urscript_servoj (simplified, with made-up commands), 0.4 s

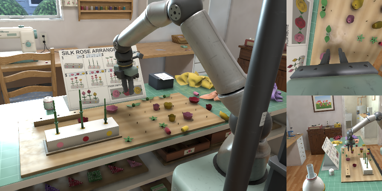R joints -37 32 -24 92 4 58 85, 566 158 121, 5 -15 -99, -94 -34 1, 28. Torso joints 441. Camera -359 564 526, 82 -43 -39, -45 -89 3
servoj([-0.6532, 0.5620, -0.4149, 1.6002, 0.0700, 1.0182, 1.4838])
rq_move(191)
set_torso([0.441])

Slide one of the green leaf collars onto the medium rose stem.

servoj([-0.4635, 0.6878, -0.3882, 1.5174, 0.2762, 0.9913, 1.5005])
